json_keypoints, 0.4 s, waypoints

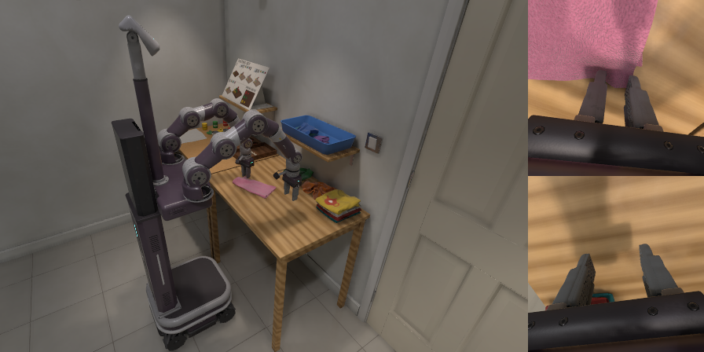R 514 -272 118, 0 0 -100, -1 100 0, 56. L 496 157 27, 1 0 -100, -30 95 0, 25. Base. Camera -288 -1237 951, 48 72 -50, 84 -54 2
{"right": {"points": [513.4, -272.3, 238.3, 514.3, -309.6, 118.1, 513.7, -233.8, 118.5]}, "left": {"points": [495.6, 157.8, 147.1, 489.5, 179.1, 27.0, 503.0, 135.7, 27.3]}, "base": [0.0, 0.0, 0.000]}

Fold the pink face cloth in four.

{"right": {"points": [513.3, -272.4, 238.4, 514.2, -309.6, 118.2, 513.6, -233.9, 118.6]}, "left": {"points": [486.3, 160.6, 168.6, 476.9, 189.0, 48.7, 494.6, 132.4, 48.6]}}
